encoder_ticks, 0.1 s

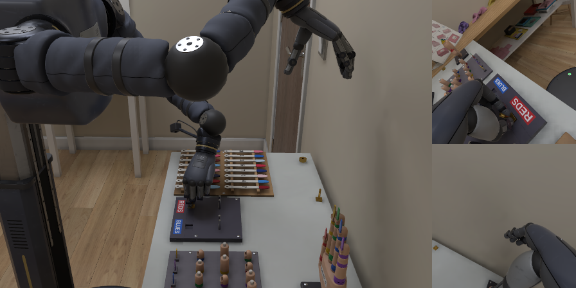R joints 93 21 -70 90 -122 95 -119, 608 -50 425, 0 0 -100, 100 0 0, 96, tips 15 -12 123, 21 106 124, 4 106 125, -13 107 122, -28 104 102. L joints 27 34 -63 106 71 -63 -50, 325 33 25, -7 -3 -100, 22 98 -4, 0, tips 16 -38 124, 17 -55 126, 7 -44 68, -10 -41 61, -22 -41 55. Torso joints 770. Camera 449 -951 699, -5 89 -45, 100 6 0
3104,2292,1255,3071,664,3133,696,96,15,-12,123,21,106,124,4,106,125,-13,107,122,-28,104,102,2358,2438,1334,3252,2858,1326,1478,0,16,-38,124,17,-55,126,7,-44,68,-10,-41,61,-22,-41,55,770

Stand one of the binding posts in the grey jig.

3104,2292,1255,3070,664,3132,695,96,15,-12,123,21,106,124,4,106,125,-13,107,122,-28,104,102,2345,2449,1338,3261,2855,1350,1458,0,17,-41,123,17,-51,124,6,-44,69,-10,-41,61,-21,-40,55,770
